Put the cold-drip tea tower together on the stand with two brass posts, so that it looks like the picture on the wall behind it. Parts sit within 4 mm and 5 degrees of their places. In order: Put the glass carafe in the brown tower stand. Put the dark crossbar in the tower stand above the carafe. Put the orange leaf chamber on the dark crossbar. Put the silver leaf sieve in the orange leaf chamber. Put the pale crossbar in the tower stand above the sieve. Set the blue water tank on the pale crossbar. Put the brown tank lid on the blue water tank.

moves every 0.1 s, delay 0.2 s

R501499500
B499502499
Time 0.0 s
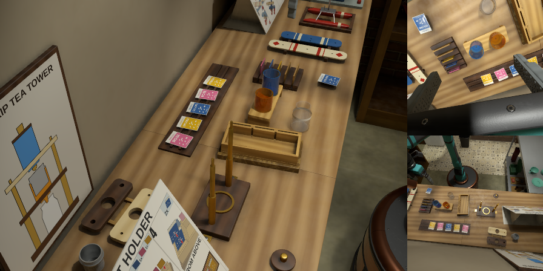C542 R566640539500600500448500414110

B498508495
B496516490
B494524485
B492531480
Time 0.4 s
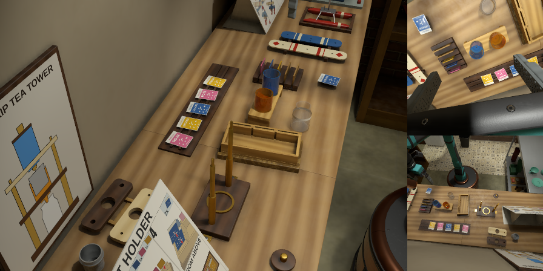C542 R566640539500600500447500415110

B490538475
B489545471
B487551467
B486556464
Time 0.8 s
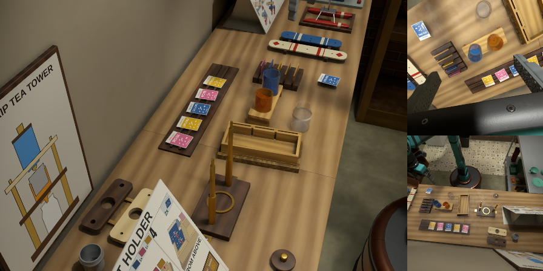C542 R567640534500600500441500419110

B485561461
B485565458
B484568456
B484569456
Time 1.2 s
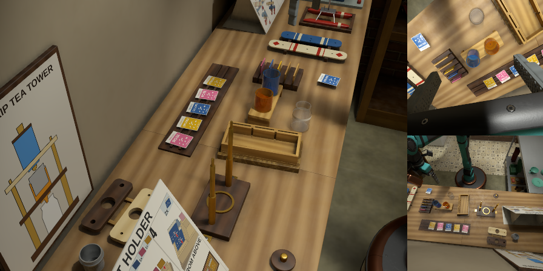C542 R567640526500600500432500426110

B484570455
B484571455
B483570455
B484568457
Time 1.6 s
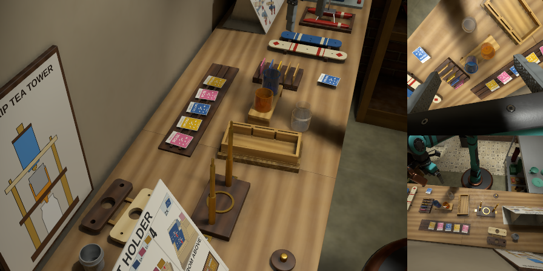C542 R566640517500600500423500436110

B485565459
B485561461
B486556463
B488551467
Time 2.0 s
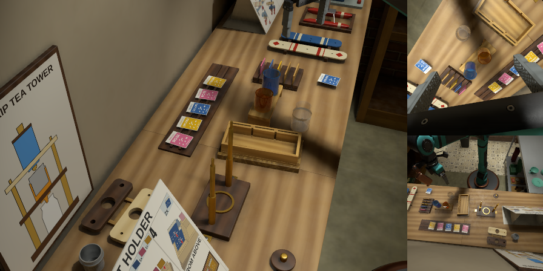C542 R563640507500600500415500447110

B489545471
B490539475
B492532479
B494524484
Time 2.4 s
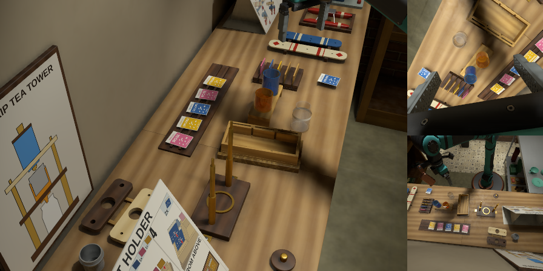C542 R561640502500600500411500454110

B496516489
B497508495
hold
hold
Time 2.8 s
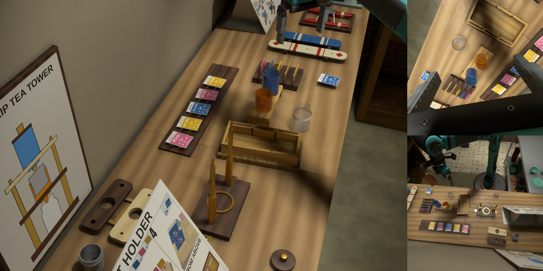C542 R560640500500600500410500457110

hold
hold
R501500499500500500470
R503504500
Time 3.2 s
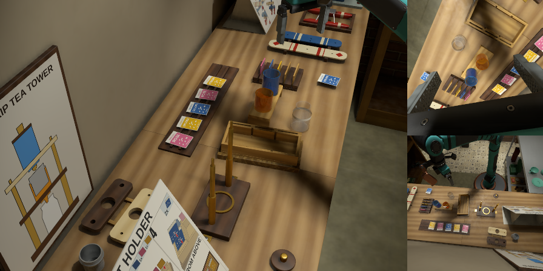C542 R560640500500600500410500457110

R506510501502499501500
R510520503506496503500
R514529504510494506500
R516533505514491508500
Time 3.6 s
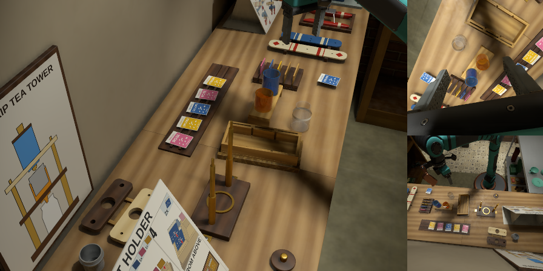C542 R561643501499600502410500456080

R516534506517490510500
R514533507518489511500
R513533507518488512500
R513533507518488512500
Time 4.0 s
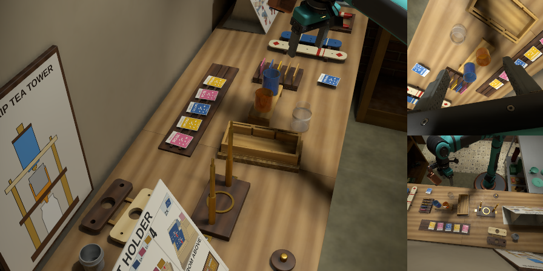C542 R566654503489598517415499447080

R513533506518488513500
R513532506517488514500
R513531505517488514500
R513531505516489515500
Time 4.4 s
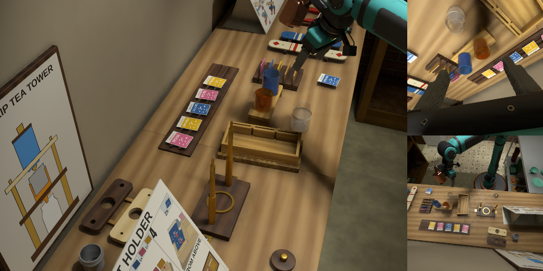C542 R570665505473591532423499436080

R513531505516489515500
R513531505515489516500
R513531505515489516500
R513530504514489517500
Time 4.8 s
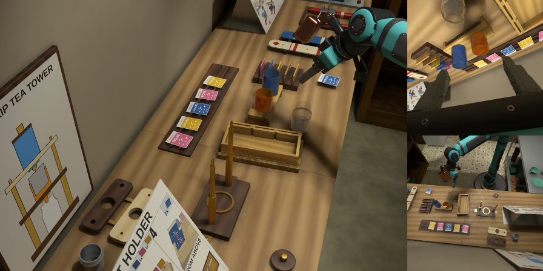C542 R573675507454579541432499426080

R514530503514489517500
R514530503513489517500
R515531503512489517500
R516534504510491515500
